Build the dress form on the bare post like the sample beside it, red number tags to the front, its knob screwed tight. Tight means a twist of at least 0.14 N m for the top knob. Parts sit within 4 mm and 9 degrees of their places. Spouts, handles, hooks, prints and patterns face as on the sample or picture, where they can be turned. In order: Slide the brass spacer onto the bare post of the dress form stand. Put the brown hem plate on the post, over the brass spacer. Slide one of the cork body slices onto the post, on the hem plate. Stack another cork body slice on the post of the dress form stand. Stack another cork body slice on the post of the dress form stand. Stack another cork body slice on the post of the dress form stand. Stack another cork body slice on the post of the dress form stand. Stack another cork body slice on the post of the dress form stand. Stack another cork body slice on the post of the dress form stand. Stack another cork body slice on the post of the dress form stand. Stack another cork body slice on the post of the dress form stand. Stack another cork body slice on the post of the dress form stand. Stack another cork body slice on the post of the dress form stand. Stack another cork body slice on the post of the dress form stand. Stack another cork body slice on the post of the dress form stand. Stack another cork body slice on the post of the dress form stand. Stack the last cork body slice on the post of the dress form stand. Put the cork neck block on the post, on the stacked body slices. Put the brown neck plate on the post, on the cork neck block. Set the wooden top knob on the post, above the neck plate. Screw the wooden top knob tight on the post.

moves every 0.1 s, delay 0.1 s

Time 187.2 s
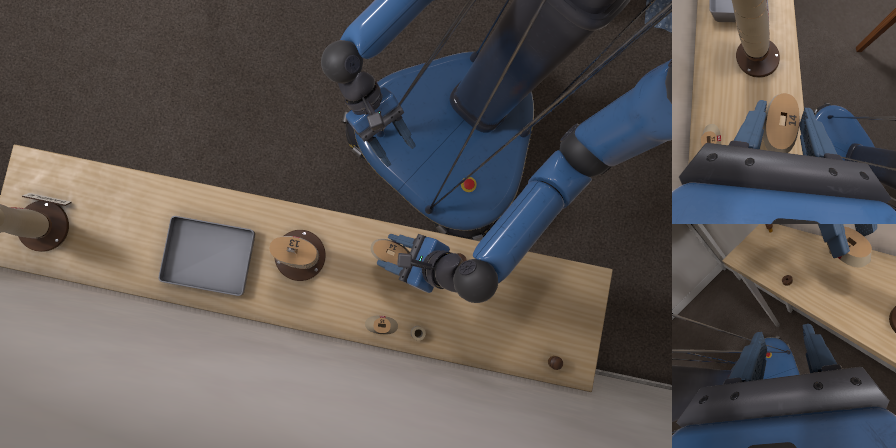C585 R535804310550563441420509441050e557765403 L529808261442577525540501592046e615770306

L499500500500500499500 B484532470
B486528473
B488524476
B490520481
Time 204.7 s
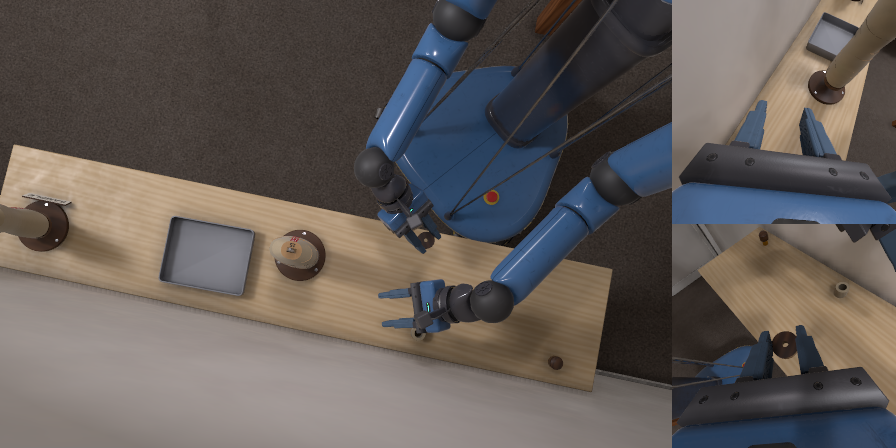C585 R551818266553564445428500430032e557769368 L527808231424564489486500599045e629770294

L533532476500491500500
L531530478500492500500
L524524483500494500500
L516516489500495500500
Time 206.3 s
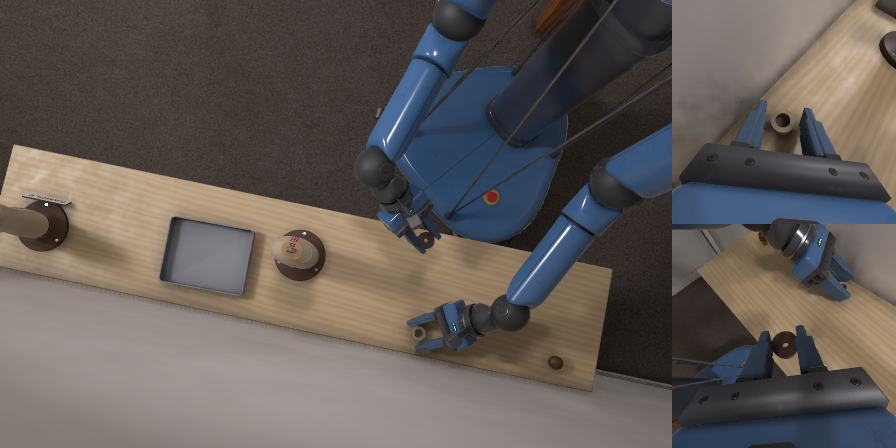C585 R551818266553564445428500430032e557769368 L546842216428564475467500595045e629770292

hold
L500500500500500500468
hold
hold
hold
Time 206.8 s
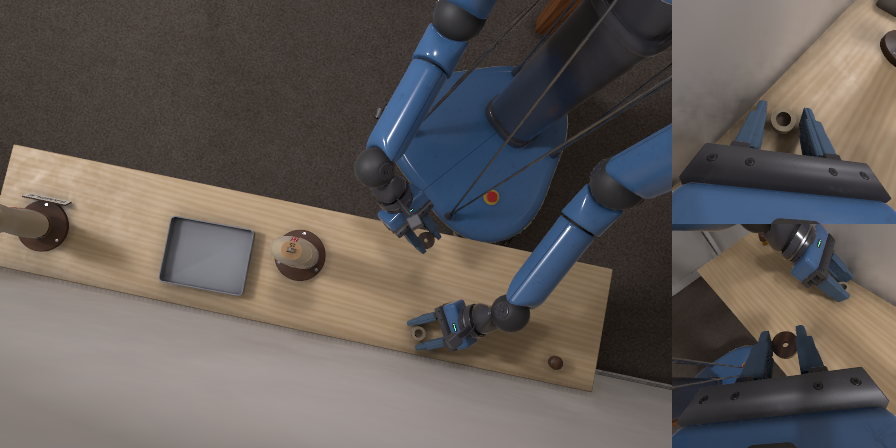C585 R551818266553564445428500430032e557769368 L546842216428564475467500595038e628770291

hold
hold
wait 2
L500492500
L499483501
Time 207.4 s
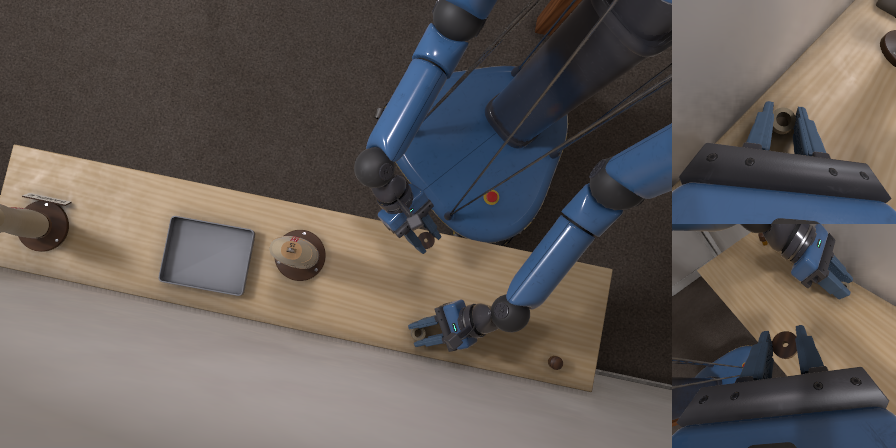C585 R551818266553564445428500430032e557769368 L546842216428564475467500595029e628770291

L495475504500501500500
L488470508500503500500
L480466514500505500500
L473464518500507500500
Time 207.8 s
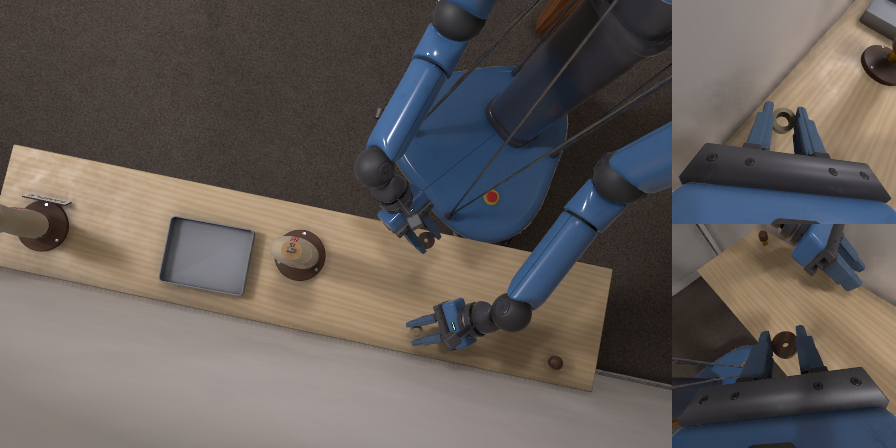C585 R551818266553564445428500430032e557769368 L543830219427564477470500595029e630770294

L471463520500507500500
L470462520500507501500
L470462520501508501500
L471462520501508500500
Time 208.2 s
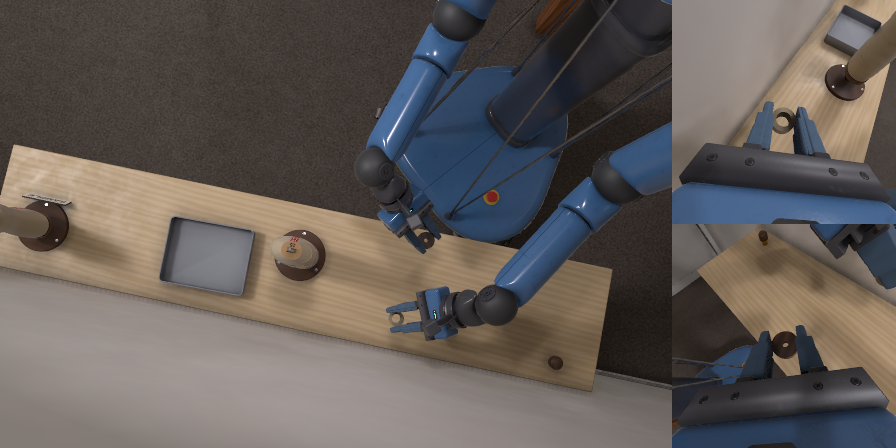C585 R551818266553564445428500430032e557769368 L530814227425564485480500598029e629770294

L471462520500508500500
L471462520500507500500
L470461520500507501500
L471462520500508501500
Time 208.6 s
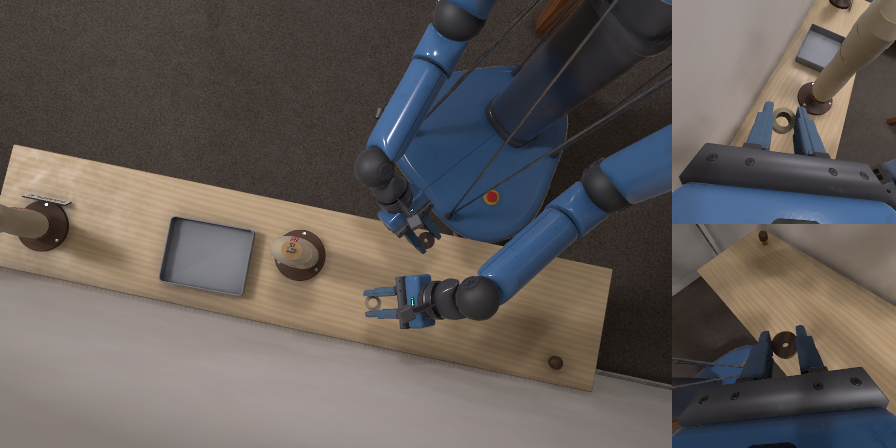C585 R551818266553564445428500430032e557769368 L517797236424564493491500600029e624769290

L471462520500508500500
L471463520500507500500
L471462520501507500500
L471462520501508500500
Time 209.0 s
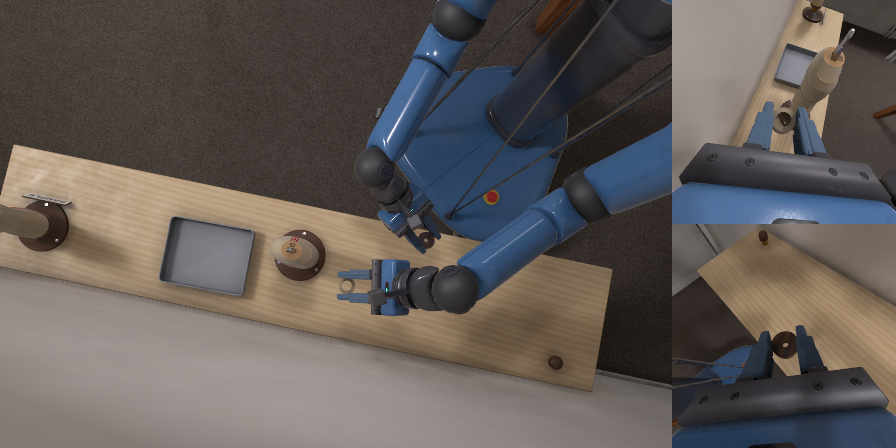C585 R551818266553564445428500430032e557769368 L503780244423564502503500600029e614767285

L471462520500508500500
L471465521500507500500
L468473521500506500500
L467483521500505500500
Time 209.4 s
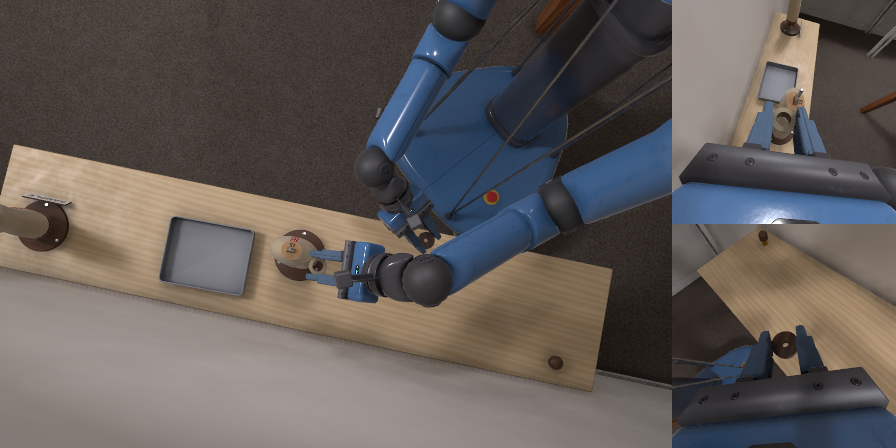C585 R551818266553564445428500430032e557769368 L490764253424564511514500599029e600763280

L473492517500504500500
L482497512
L491499506500501501500
hold
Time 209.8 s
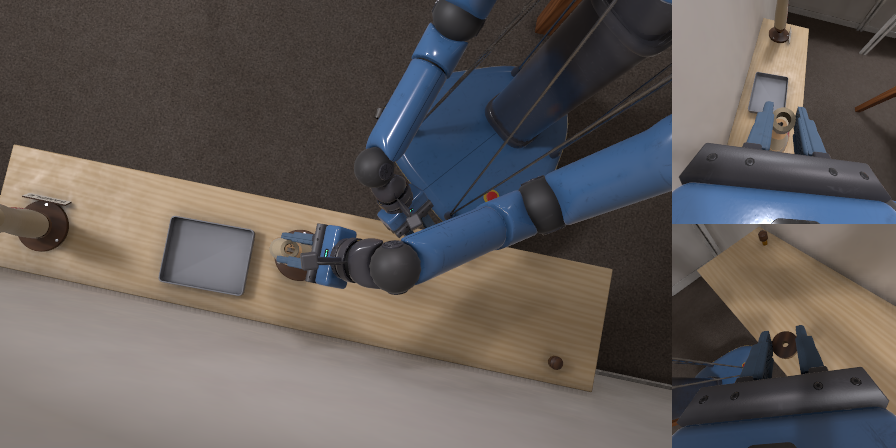C585 R551818266553564445428500430032e557769368 L480761259425565514518500598029e590758279

hold
hold
hold
hold
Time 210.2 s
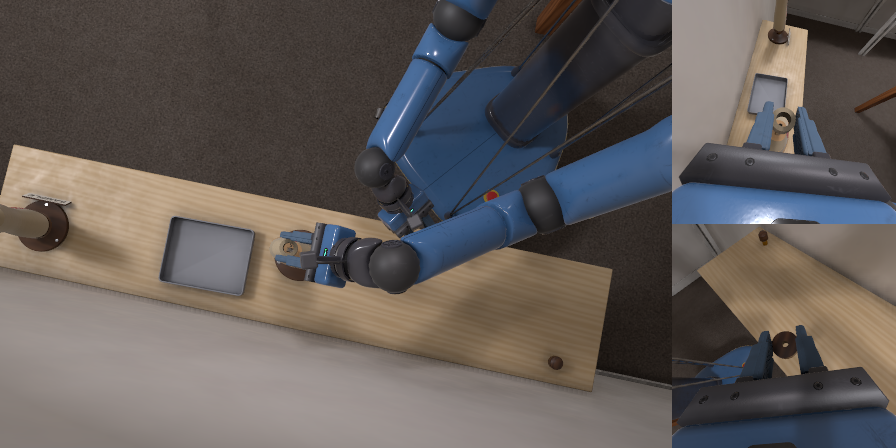C585 R551818266553564445428500430032e557769368 L479761260425564514519500598029e590758279

L500504500
L501509500
L501512500
L500514500
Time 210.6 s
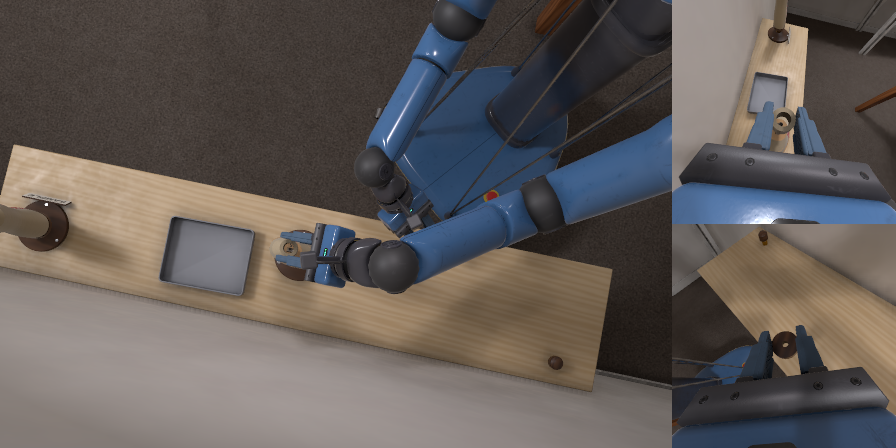C585 R551818266553564445428500430032e557769368 L479764260425564514519500598029e591758280

L500518500
L500520500
L500516500
L501511500500500500515
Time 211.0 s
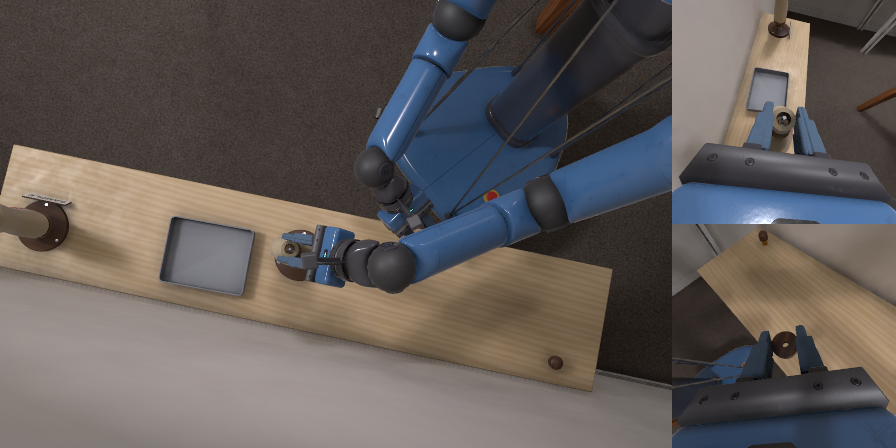C585 R551818266553564445428500430032e557769368 L479772260425564514519500598029e593760280

hold
L500501500
hold
hold
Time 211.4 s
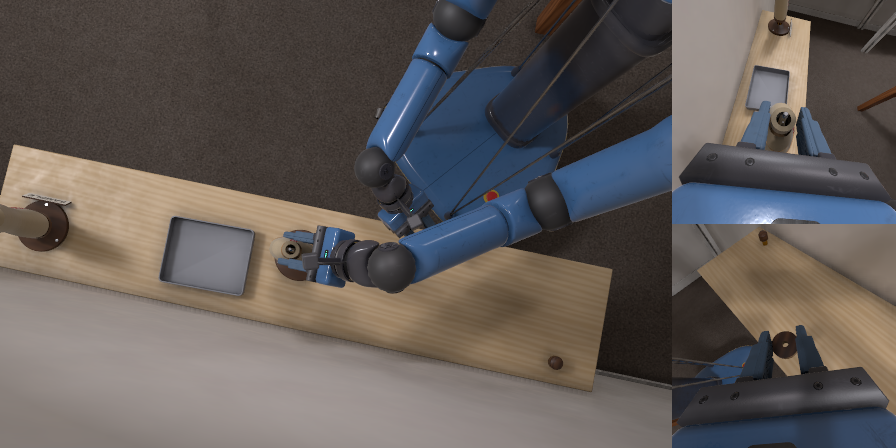C585 R551818266553564445428500430032e557769368 L479774260425564514519500598043e594760281

hold
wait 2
R494494500 L507495499
R486487501 L515489497
R475478502 L522482495
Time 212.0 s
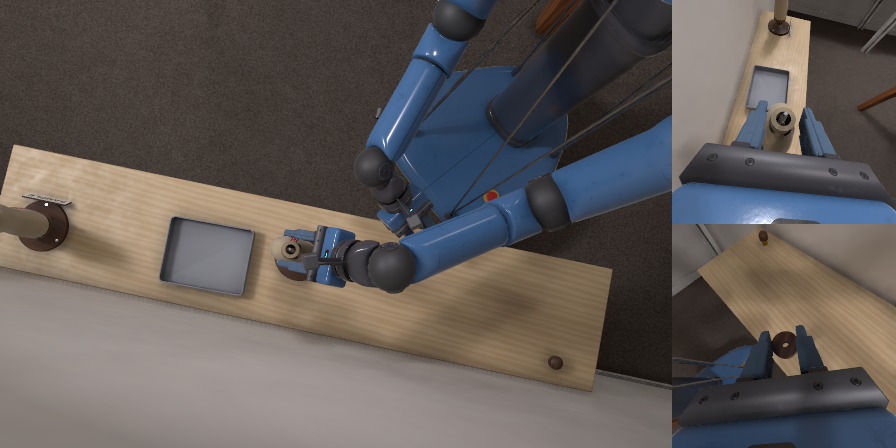C585 R550817266553564445428500431032e557769368 L480773259425564514519500598044e595760281

R467471503 L528476493
R462467503 L533470491
R460465503 L535467489
R459465503500500499500 L534467488
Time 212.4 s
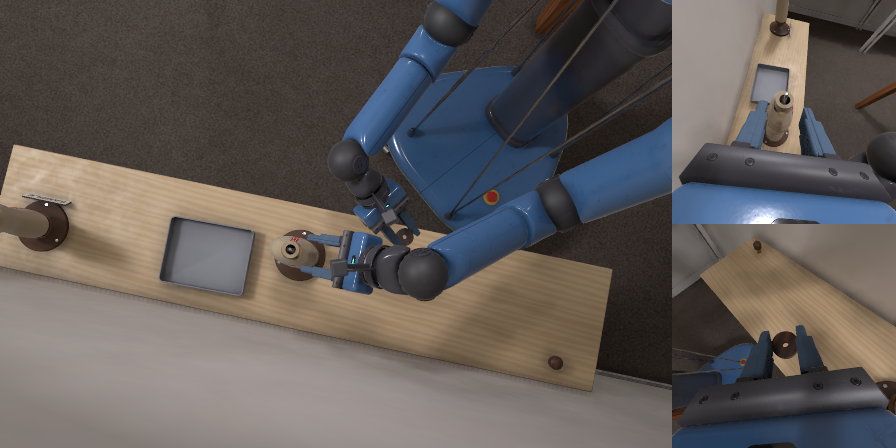C585 R536805267553564445428500431032e552768364 L492763257424564514519500598044e600762280

R459465503 L531468489
R460464502 L524476492
R461463500 L516484495
R461463498 L507491497
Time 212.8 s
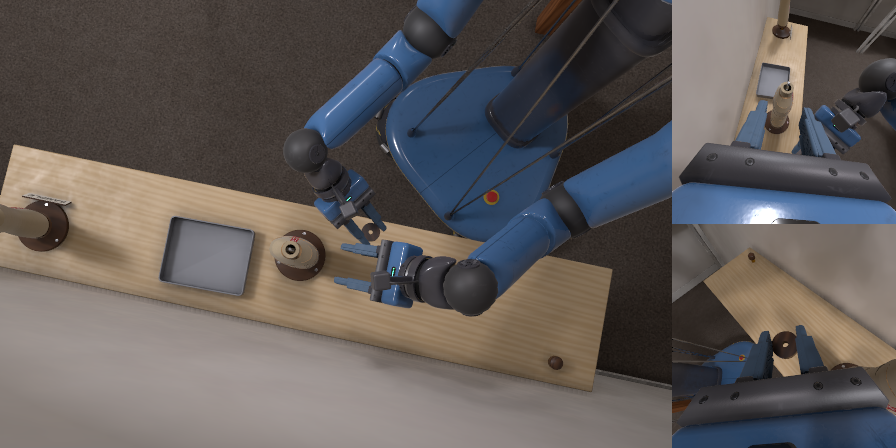C585 R518789268554563444428500431032e541764357 L506750252424564514519500598044e602763278

R462462497
R463462495 L500500500
R463463492
R463468487500500501500
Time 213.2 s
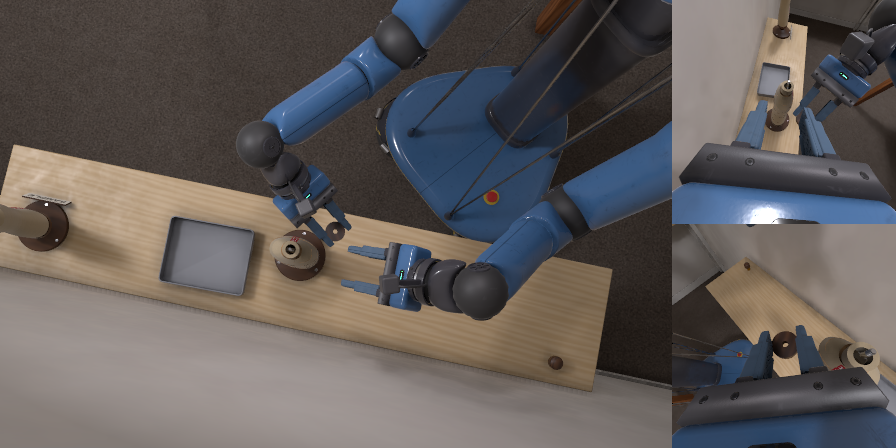C585 R503775266554563445428500431032e528756349 L508748252425564514519500598044e602763277

R465475483
R473486483500500501500
R482494486
R491499492
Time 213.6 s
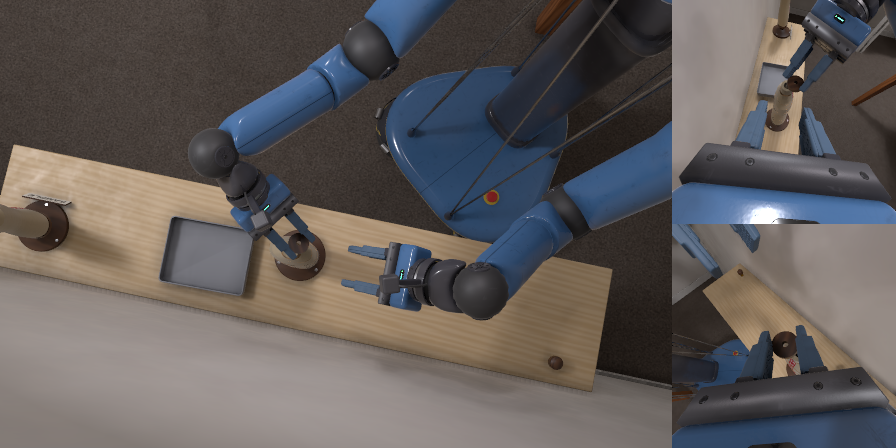C585 R486762259554564445428500430032e515744340 L508748252425564514519500598044e602763277

hold
hold
hold
R500504501
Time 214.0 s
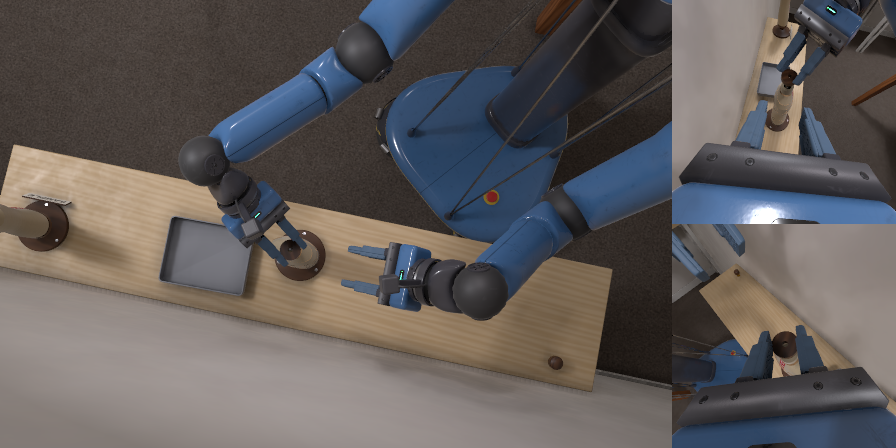C585 R484762257553564445428500430032e513742339 L508748252425564514519500598044e602763277

R499509502
R499513502
R500513501
R501512500
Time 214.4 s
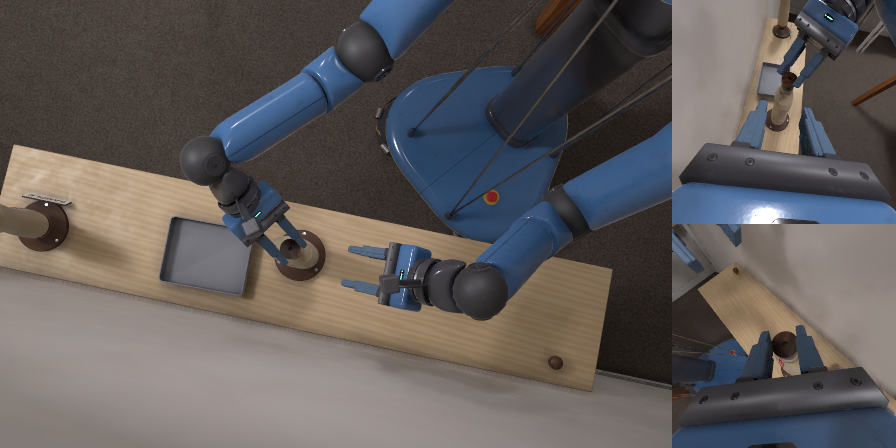C585 R484764258553564445428500430032e513743340 L508748252425564514519500598044e602763277

R501509500501500500513
R500505500
hold
hold
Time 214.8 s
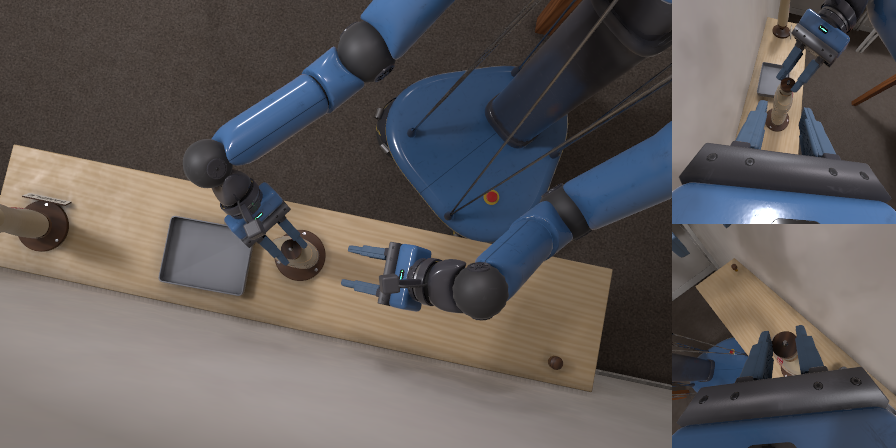C585 R484769258553564445428500430033e514743340 L508748252425564514519500598044e602763277

hold
hold
R496495505 L506504498497501499500
R491490511 L513511496494503497500
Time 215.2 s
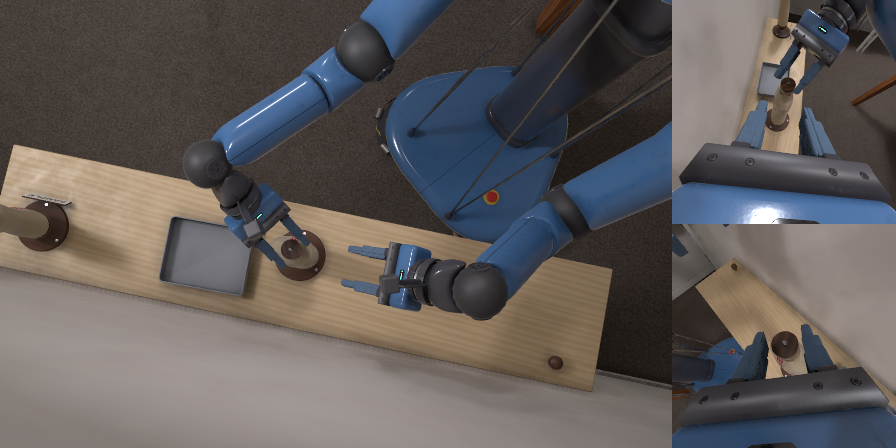C585 R483769258553565445428500430045e514743340 L508748252425564514519501598044e602763277

R483487519 L522519493491504496500
R476489526 L530525490488506495500
R472499531 L534529488486507494500
R470510533 L535531488485507494500
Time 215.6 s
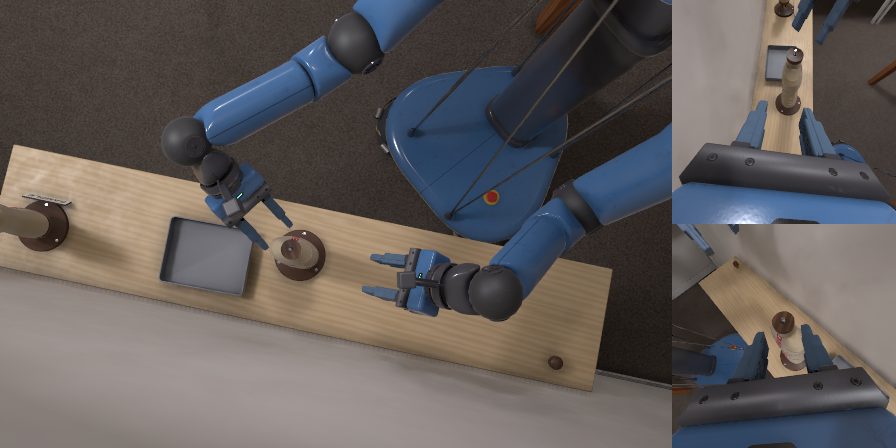C585 R475765267553565445428500430045e509741342 L519757248430571509527514595044e608765279

R469516533 L537532486485508494500
R471515531 L538532485485509493500
R478512524500500501500 L538532485487510492500
R486508516 L538532484488510492500
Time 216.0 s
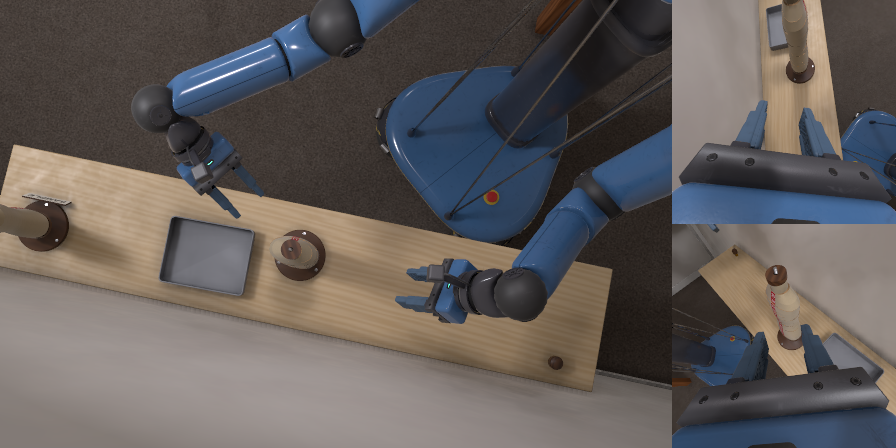C585 R461771281554564445428500430045e502738348 L535772242439579501541531586044e620768286

R494503507 L539532484489511492500
R499501502 L539532485490513492500
R500500500 L539531485491514491500
L538530485492514491500
